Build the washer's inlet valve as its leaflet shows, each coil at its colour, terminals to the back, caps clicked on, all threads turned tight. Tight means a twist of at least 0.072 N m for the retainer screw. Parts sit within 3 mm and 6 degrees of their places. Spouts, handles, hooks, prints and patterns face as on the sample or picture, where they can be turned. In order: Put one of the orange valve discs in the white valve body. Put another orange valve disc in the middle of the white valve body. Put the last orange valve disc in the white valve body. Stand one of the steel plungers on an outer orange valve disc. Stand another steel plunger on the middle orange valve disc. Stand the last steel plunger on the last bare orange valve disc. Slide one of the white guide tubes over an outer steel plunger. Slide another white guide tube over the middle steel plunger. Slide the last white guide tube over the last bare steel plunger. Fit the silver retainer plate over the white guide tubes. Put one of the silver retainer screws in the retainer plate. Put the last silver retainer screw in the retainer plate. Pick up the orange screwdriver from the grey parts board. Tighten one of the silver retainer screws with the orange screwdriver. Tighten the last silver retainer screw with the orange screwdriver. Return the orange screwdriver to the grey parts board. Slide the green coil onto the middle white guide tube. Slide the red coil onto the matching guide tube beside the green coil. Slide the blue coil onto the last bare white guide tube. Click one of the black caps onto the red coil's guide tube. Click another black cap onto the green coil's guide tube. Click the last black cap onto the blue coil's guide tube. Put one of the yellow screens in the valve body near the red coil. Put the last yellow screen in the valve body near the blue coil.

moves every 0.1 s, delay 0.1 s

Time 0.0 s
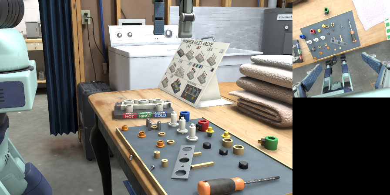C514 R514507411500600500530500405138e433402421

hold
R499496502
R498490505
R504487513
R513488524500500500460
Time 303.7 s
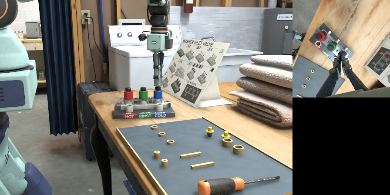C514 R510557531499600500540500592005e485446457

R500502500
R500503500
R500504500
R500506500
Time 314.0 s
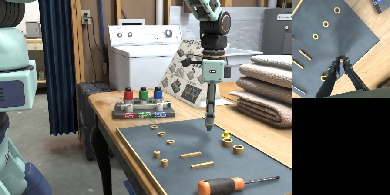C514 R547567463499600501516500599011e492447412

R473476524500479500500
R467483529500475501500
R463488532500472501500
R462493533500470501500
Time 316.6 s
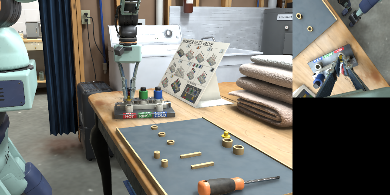C514 R483564517499600501400499506011e490447442

R501504500
R501505500
R500506500
R500506500
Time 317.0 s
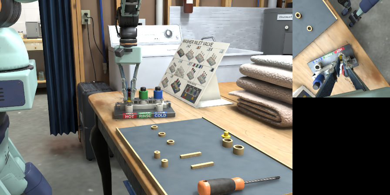C514 R483566517499600501400499506011e491449443

R500506500
R500505500
R500505500
R500507500
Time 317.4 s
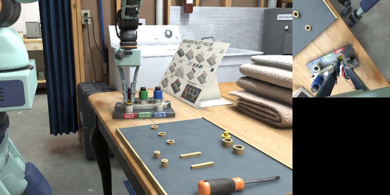C514 R483568517499600501400499506011e491450444

R501508501
R501508501
R501508500
R501509500501500499500
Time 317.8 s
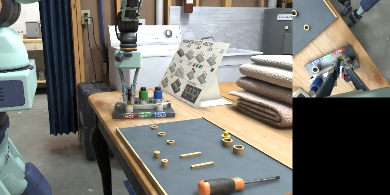C514 R483570517499600501400499506011e492451444

R501511500
R501513500500500500500
R501515500
R501516500
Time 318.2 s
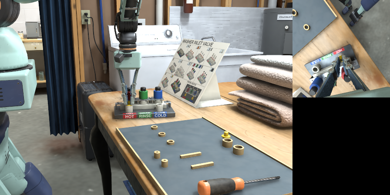C514 R483570517500600501400500506011e491450445

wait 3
R501509500
R500503500
R500500500
R500499500
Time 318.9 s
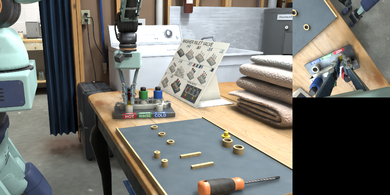C514 R483570517499600501400499506011e491450444

hold
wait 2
R500499500500500500509
R500498500
R500493500e500499496
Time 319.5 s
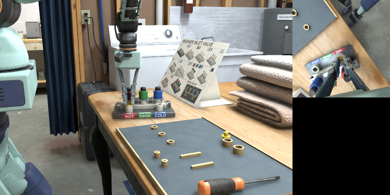C514 R483569517499600501400499506020e491450444

R501486499
R507480493
R515478486
R526482477
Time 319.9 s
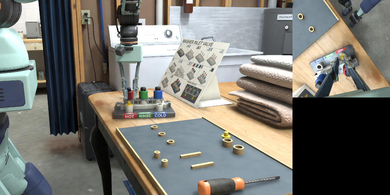C514 R486562514500600501400500506020e490446438

R534488469499500500505
R539492465
R539495464
R539498464
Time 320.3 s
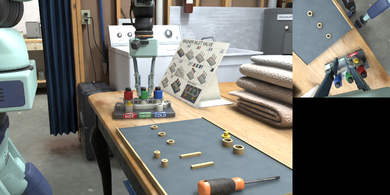C514 R504557498500600501400500506025e491444424

R538500465e504508470
R538501465e503509471
R539500465
R539500465
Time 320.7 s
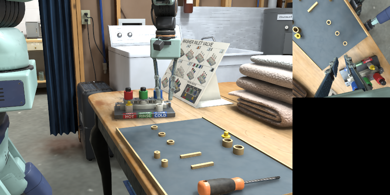C514 R519558485499600501400499506025e492447411

R538500466
R538501465
R539501465499500500500
R539502465
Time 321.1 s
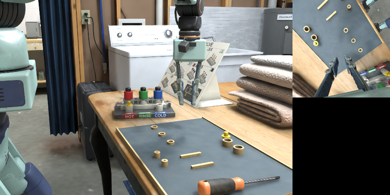C514 R536558470499600501400499506025e492451403

R539503466
R539506465
R535510468
R528515474
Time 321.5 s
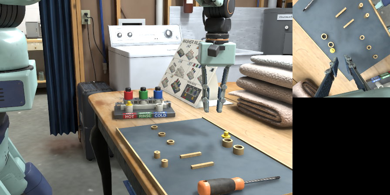C514 R553560455499600501400499506025e494458398

R518518484
R509516493
R503512498
R500507500
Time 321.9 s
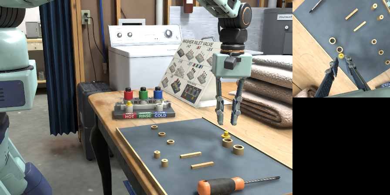C514 R558567451499600501400499506025e496464398

R500503501
R500501501500500500500
hold
hold
hold
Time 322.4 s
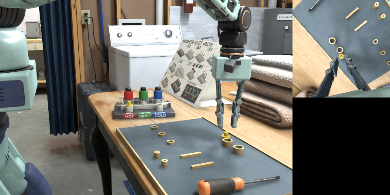C514 R558568451499600501400499506025e496464398

hold
R500504500
R500508501
R500513501
R500515501
R500513501
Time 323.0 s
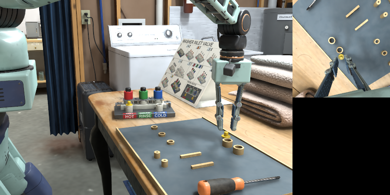C514 R558572451499600501400499506025e497467399

R500508501
hold
R500501500
R500500500501500499484
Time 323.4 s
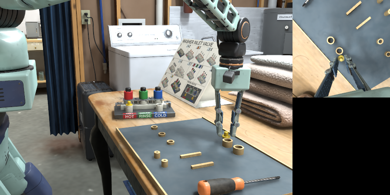C514 R558575451499600501400499506025e498468399

hold
R500500499500500500500
R500500500
hold
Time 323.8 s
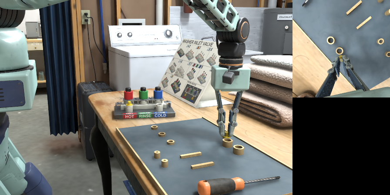C514 R558575451500600501400500506011e497468398

hold
R500499500500500500497
R500492500
R499483502
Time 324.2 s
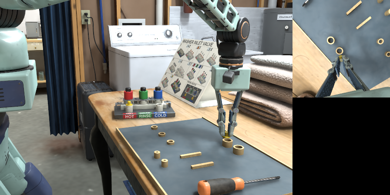C514 R558574451500600501400500506011e497467398

R494473508
R489467516
R483469526
R477475536
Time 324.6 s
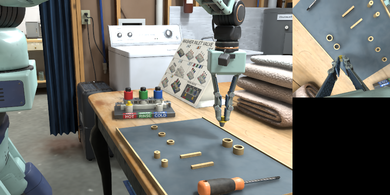C514 R553561458500600501400500506011e495459400

R473484542e499487516
R471490544
R471495544
R470497546
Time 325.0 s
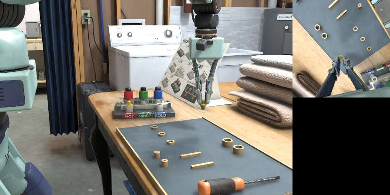C514 R541556477500600501400500506011e494453409

R470500546500501500500
R470500547
R470501547
R470502545
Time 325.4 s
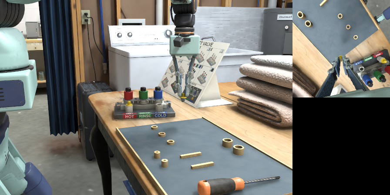C514 R527556497500600500400500507011e495451422

R470504545
R471506544
R475510539
R481514530501500500500
